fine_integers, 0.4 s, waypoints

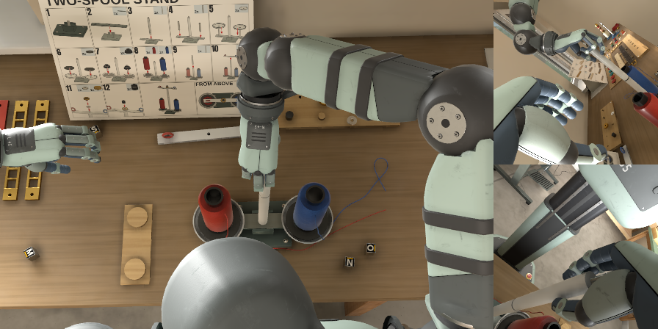R 373 2 1108, 0 0 -100, -99 12 0, 19, tips 13 23 105, 20 56 105, 6 55 105, -8 34 56. L 383 284 1136, 9 -41 -91, -18 89 -42, 45, tips 13 -11 105, 18 -68 106, 3 -68 106, -10 -69 102. Base. Camera 77 30 1935, 35 0 -94, -3 -100 -1
37279,226,110809,20797,-23484,-31,1930,1252,2346,10466,1996,5591,10512,571,5482,10539,-821,3399,5559,38269,28408,113579,-3102,30078,-6691,4492,1263,-1066,10489,1753,-6824,10554,332,-6813,10567,-1045,-6870,10226,0,0,0

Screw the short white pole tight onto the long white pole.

37335,-3,110753,21321,-22980,-13,0,1239,2530,10381,2002,4900,10524,571,4865,10541,-819,3400,5573,38269,28259,113625,-3094,30076,-6672,4538,1270,-1043,10488,1750,-6842,10554,335,-6824,10567,-1043,-6888,10228,3,10,2
